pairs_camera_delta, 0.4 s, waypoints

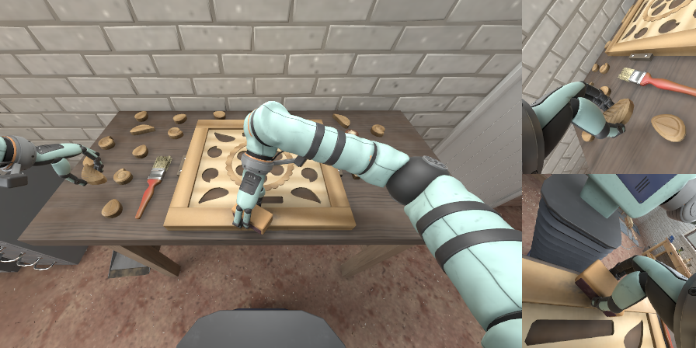R -21 91 436, 0 62 78, -48 69 -54, 40, tips 15 15 104, 18 68 107, 4 66 105. L -417 0 462, 1 62 79, -32 74 -58, 30, tips 13 -16 104, 18 -57 105, 4 -60 105. Base. Head 0 40. Camera 450, 0 -61 -79

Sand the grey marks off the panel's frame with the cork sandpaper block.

R: position x=+33 y=+3 z=+3 rotation rx=+0.3 ry=+0.1 rz=+0.0 grip=-15 thumb thumb_x=-3 thumb_y=+30 thumb_z=-9 index index_x=+0 index_y=-9 index_z=-1 middle middle_x=+0 middle_y=-19 middle_z=-5 | L: position x=-2 y=+0 z=+1 rotation rx=+0.0 ry=+0.1 rz=-0.1 grip=-14 thumb thumb_x=+1 thumb_y=-15 thumb_z=-3 index index_x=-1 index_y=+9 index_z=-3 middle middle_x=+0 middle_y=+6 middle_z=-2 | base forward=+0 left=+0 turn_left=+0.0
